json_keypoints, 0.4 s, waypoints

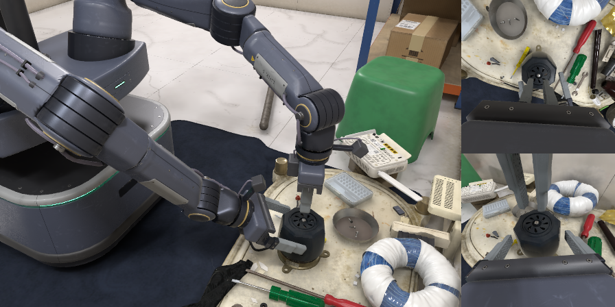R 618 42 146, 70 51 -50, 59 -81 0, 110. L 638 59 216, 0 0 -100, 29 -96 0, 20. Camera 784 -571 790, -37 72 -58, 89 46 0
{"right": {"points": [534.7, -19.5, 205.8, 579.8, 94.5, 145.9, 656.7, -10.3, 145.3]}, "left": {"points": [638.1, 58.7, 336.4, 643.6, 39.7, 216.4, 632.0, 77.5, 216.4]}}

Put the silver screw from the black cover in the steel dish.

{"right": {"points": [538.9, -16.1, 203.0, 586.3, 94.7, 143.0, 658.5, -3.7, 142.5]}, "left": {"points": [638.8, 59.4, 327.5, 644.8, 40.5, 207.5, 633.0, 78.3, 207.5]}}
